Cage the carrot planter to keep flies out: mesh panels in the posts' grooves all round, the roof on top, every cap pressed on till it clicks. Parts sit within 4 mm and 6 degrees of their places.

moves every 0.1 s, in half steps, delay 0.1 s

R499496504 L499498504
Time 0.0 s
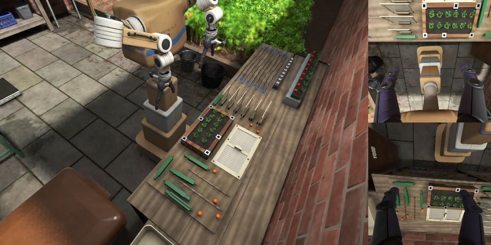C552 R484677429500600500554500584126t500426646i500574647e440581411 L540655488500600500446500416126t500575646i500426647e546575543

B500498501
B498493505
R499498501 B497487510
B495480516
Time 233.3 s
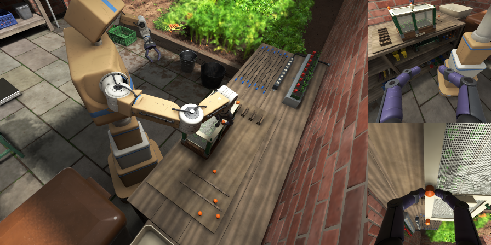C552 R566709419520594528418501557020t500481645i500518646e512638364 L455708563537551423410500456038t500528646i500473646e387642584

Rt500498500i500502500
Rt500498500i500502500
hold
Ri500502500
Rt500499500
hold
R498488498
R498474498
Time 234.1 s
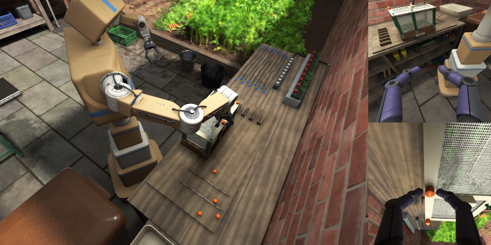C552 R567709419520594528418501557028t500478645i500522646e512638364 L455708563537551423410500456038t500528646i500473646e387642584

R495468497t500504500i500496500
R495474497
R496482499i500496500
Rt500504500i500496500
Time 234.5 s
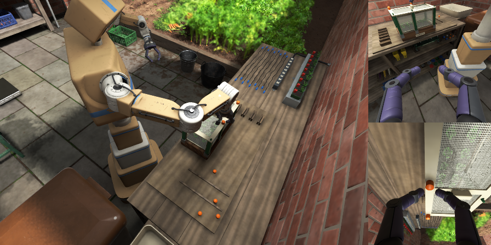C552 R566704419521594528418501557021t500481645i500519646e512636364 L455708563537551423410500456038t500528646i500473646e387642584

Ri500496500
Rt500504500i500496500
Rt500504500i500496500
Ri500496500
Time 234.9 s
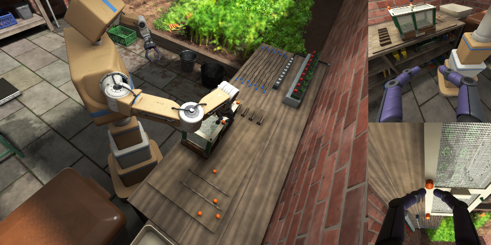C552 R566704419520594528418501557012t500486645i500514646e512635364 L455708563537551423410500456038t500528646i500473646e387642584

Rt500504500i500496500
Rt500504500i500496500
R497500496i500496500
R497506496t500504500i500496500
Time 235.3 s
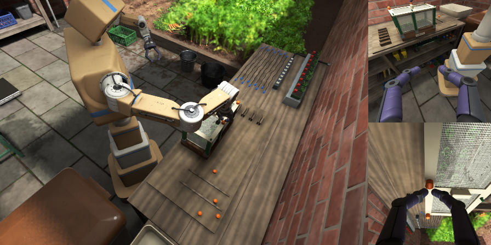C552 R566704419520594528418501557004t500490645i500511646e512635364 L455708563537551423410500456038t500528646i500473646e387642584

R498512498t500504500i500496500
R498516498i500496500
R495518497t500504498i500492497
R497524496
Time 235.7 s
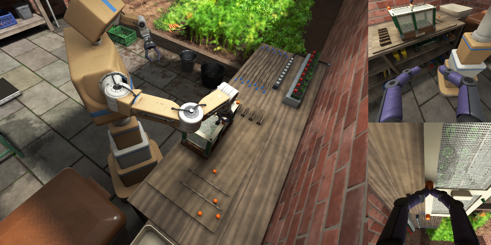C552 R566705419521593529418501557000t500492646i500508647e512636364 L455708563537551423410500456038t500528646i500473646e387642584

R497526496
hold
R497514494
R497500494
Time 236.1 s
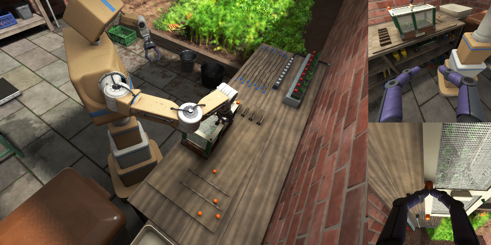C552 R566705419521593528418501557000t500491645i500508646e512637364 L455708563537551423410500456038t500528646i500473646e388642584

R499488496t500503499i500494498
R497480496t500498500i500500499
R495480497t500492501i500508501
R493486497t500491501i500510501
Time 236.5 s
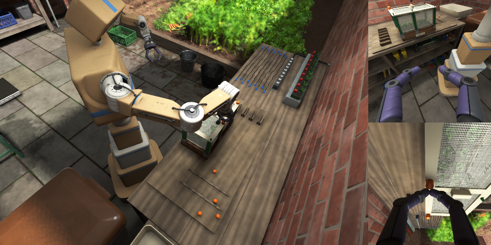C552 R566703418520594528418501557001t500490645i500508645e512635364 L455708563537551423410500456038t500528646i500473646e387642584

Rt500494501
hold
R500498498t500499500
R500490498t500491500i500510500e505484507
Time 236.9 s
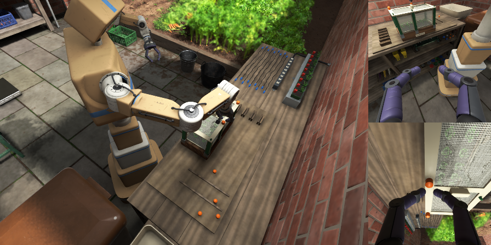C552 R566702419520594528418501557015t500484646i500516647e512635364 L455708563537551423410500456038t500528646i500473646e387642584

R498476498e503474506
R498466480503502504500i500508500e499466494
R498462449505502507500t500497500e492464477
R498476415507502507500e481472457
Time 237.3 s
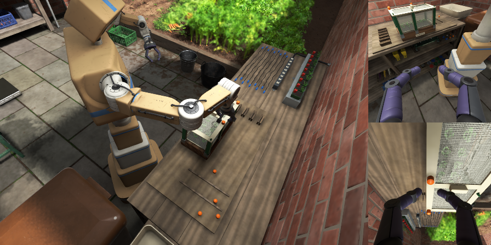C552 R566696414519594530419498558033t500475646i500525647e511628361 L455709563537551423410500456038t500528646i500473646e387642584

R491504392505502505500
R485530381503502504500
R479546382500502500500
R478560394
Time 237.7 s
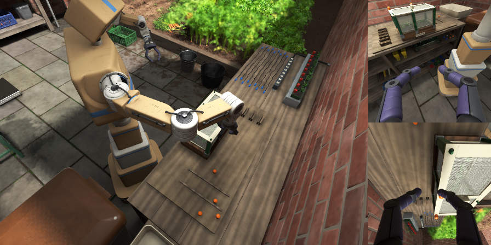C552 R564701391517593532420494559034t500475646i500525647e504630346 L455708563537551423410500456038t500528646i500473646e387642584

R476570405497500496500
R476582417495498497500
R478594429495498497500
R481604445495498497500
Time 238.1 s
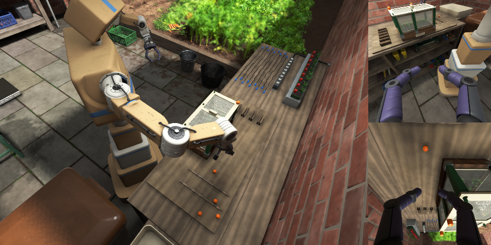C552 R560719373518594530419497558034t500475646i500525647e497636337 L455708563537551423410500456038t500528646i500473646e388642584

R483612456
R488608472
R491598483498500498500
R495576493
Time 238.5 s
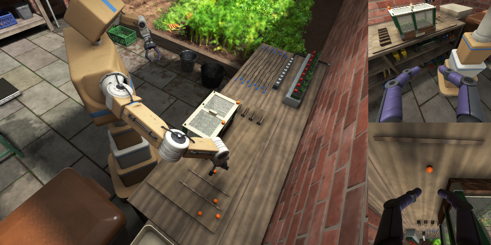C552 R558740366518594529418498558034t500475646i500525647e497643338 L455708563537551423410500456038t500528646i500473646e388642584

R496550499500500498500
R498524500
R498508500
hold
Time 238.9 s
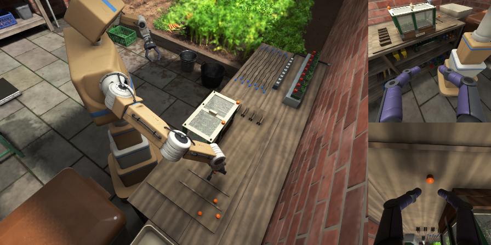C552 R557750365519594528418499558034t500475646i500525647e498650342 L455708563537551423410500456038t500528646i500473646e388642584

hold
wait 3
R498496502
hold
hold
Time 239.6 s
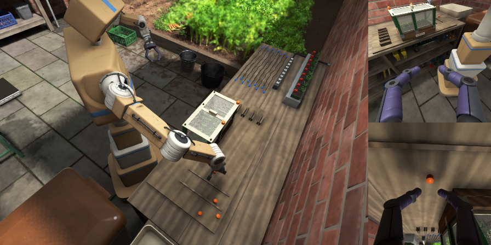C552 R558750366519594528418499558034t500475646i500525647e498650342 L455708563537551423410500456038t500528646i500473646e388642584

R498498500
R496510501
R496524501500500498500
R496534501
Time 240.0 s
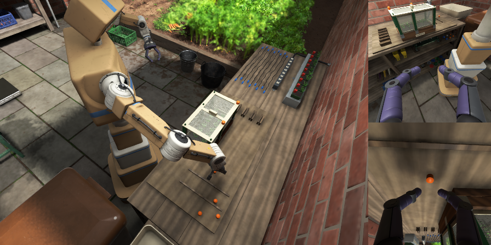C552 R557751366519594528418499558034t500475646i500525647e499651343 L455708563537551423410500456038t500528646i500473646e388642584

R496538501t500507500i500494500
R496532501t500502500i500498500
R498524500t500506498i500491498
R498512498t500506500i500495500
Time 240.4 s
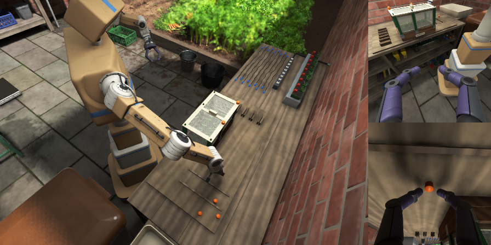C552 R557759366520594528418500558027t500478646i500522647e499657347 L455708563537551423410500456038t500528646i500473646e388642584

Rt500505500
R498496498t500503501i500497501
Rt500503500i500496500
Rt500505498i500493497
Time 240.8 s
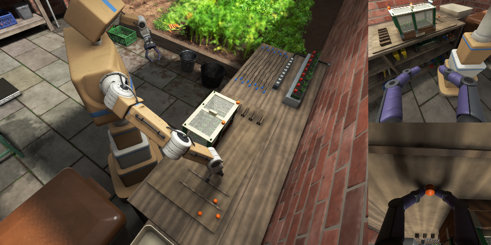C552 R557760366520594528418500558017t500484646i500517647e499657348 L455708563537551423410500456038t500528646i500473646e388642584

Rt500509496i500488495
Rt500510496i500486494
Rt500510496i500486494
R498494500t500510496i500485494
R498482500
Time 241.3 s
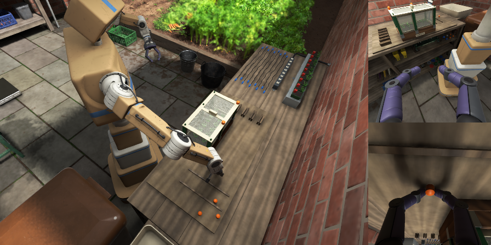C552 R557760366520594528418500558014t500485645i500516646e499657348 L455708563537551423410500456038t500528646i500473646e388642584

R498466498t500511496i500485494
R496442501i500484494
R494420501
R493398505502496500500t500512495i500482493
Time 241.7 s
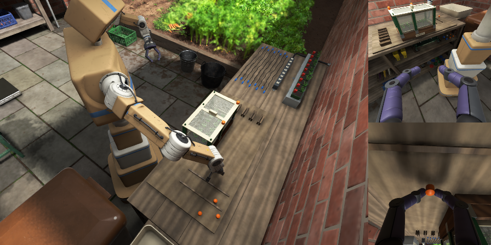C552 R557751366520594528418500558014t500485645i500516646e498650341 L455708563537551423410500456038t500528646i500473646e388642584

R488382511504492501500t500513495i500480492
R479374518505486503500
R469374528507480505500
R459378542511470504500
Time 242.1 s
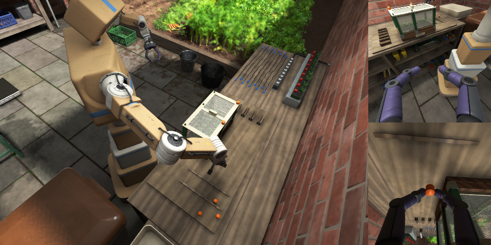C552 R554727369518593531415499552014t500485646i500516646e492638333 L455708563537551423410500456038t500528646i500473646e388642584

R449390555511462504500
R437404565511454504500
R429420575511446502500
R423440584508440500500e515480513 Le504500501
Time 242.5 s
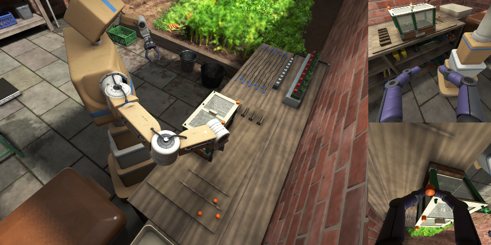C552 R545708379508591540405495530014t500485646i500516646e490634330 L455708563537551423410500456038t500528646i500473646e388642584

R414456594504434499500
R411474597499430496500
R409490599495430495500
R417508589493438493500
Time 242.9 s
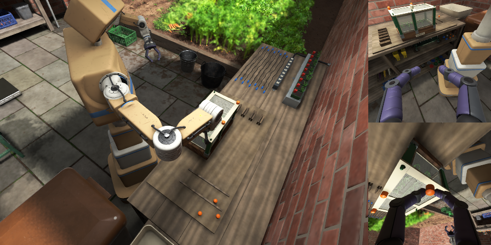C552 R525698400489591540402498479014t500485646i500516646e496630336 L455708563537551423410500456038t500528646i500473646e388641584

R427520577490446492500e550488558
R449524551493464493500e535486546
R471520528497480496500e521496533
R488512511500492500500
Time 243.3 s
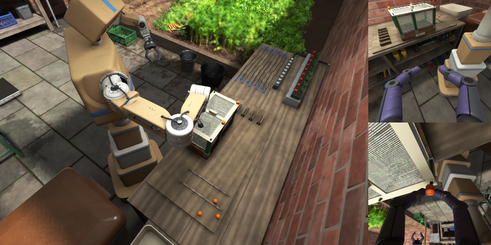C552 R513703414483594529414500448014t500485646i500516646e503629345 L455709563537551423410500456038t500528646i500473646e387642584

hold
hold
R498498498
hold
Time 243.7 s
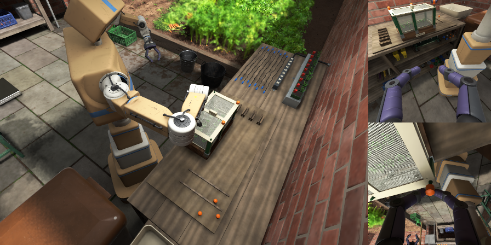C552 R512704415482594529415500447014t500485646i500516646e504629346 L455708563537551423410500456038t500528646i500473646e387641584

R498502498500500498500
R498506498
R498508498
R498508498
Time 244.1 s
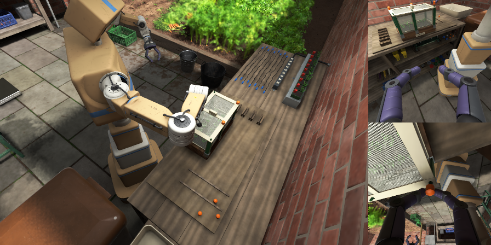C552 R512705415482594529416500447014t500485646i500516646e504630346 L455708563537551423410500456038t500528646i500473646e387641584

R498508498
R498510498
R498510498
R498508498
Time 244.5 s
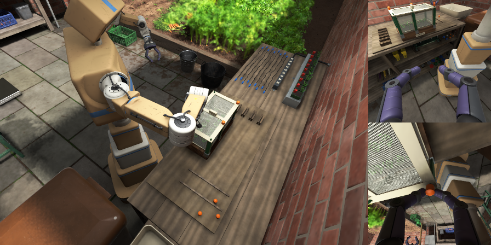C552 R512708415482594529415500447014t500485646i500516646e504631346 L455708563537551423410500456038t500528646i500473646e387641584

R498508498
R498508498
R498498498
hold
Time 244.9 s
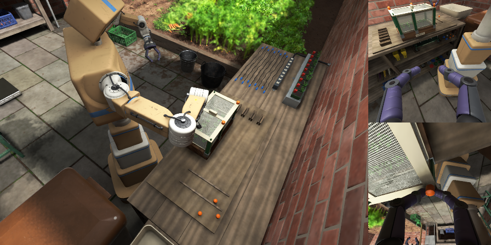C552 R512709415482594529415501447014t500485646i500516646e504631346 L455708563537551423410500456038t500528646i500473646e388641584

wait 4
Rt500511495i500484493
Rt500505498i500493498
Rt500499500i500501500
Rt500497500i500503500
Rt500495500i500504500
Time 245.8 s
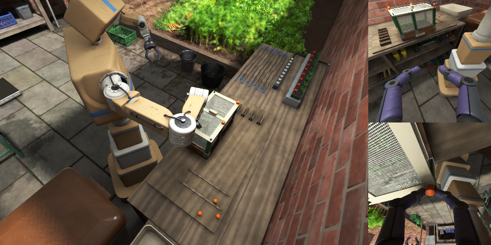C552 R512709415482594529415500447017t500484646i500517646e504631346 L455708563537551423410500456038t500528646i500473646e388641584

Ri500504500
Rt500496500i500502500
Ri500502500
Rt500498500
hold
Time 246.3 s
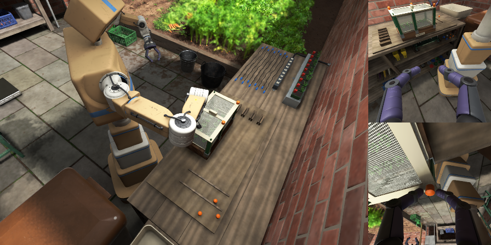C552 R512709415482594529415500447027t500478646i500521646e504631346 L455708563537551423410500456038t500528646i500473646e387641584

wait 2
R500496498
R499486496
R497474496t500503500i500497500
R497470496t500504500i500496500
R499476494t500504500
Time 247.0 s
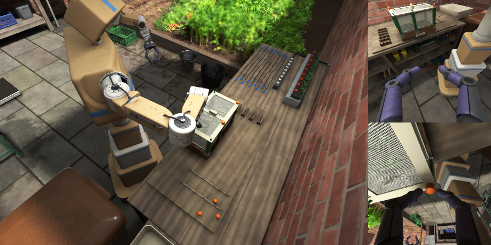C552 R512706415482594529416501447025t500479646i500520646e503630346 L455708563537551423410500456038t500528646i500473646e387641584

R499486494t500504500i500496500
R499492496t500504500i500496500
Rt500504500i500496500
Rt500504500i500496500
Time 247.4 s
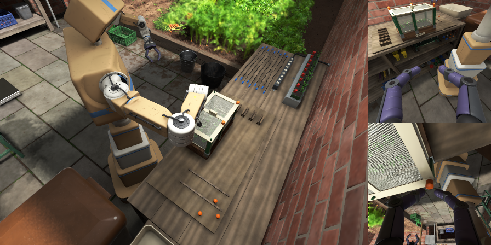C552 R512703414482594529415501447016t500484646i500517646e503629345 L455708563537551423410500456038t500528646i500473646e388641584

Rt500504500i500496500
Rt500504500i500496500
Rt500504500i500496500
Rt500504500i500496500
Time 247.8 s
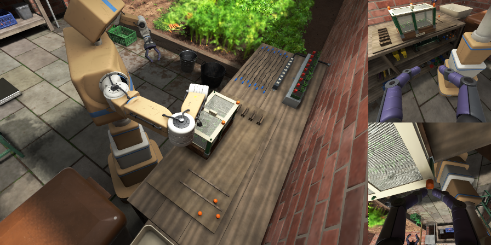C552 R512703414482594529415501447006t500489646i500512646e503629345 L455708563537551423410500456038t500528646i500473646e388641584

R498504498t500504500i500496500
R498508498t500504500i500496500
R498512498t500503500i500496500
R498514498t500502499i500496498
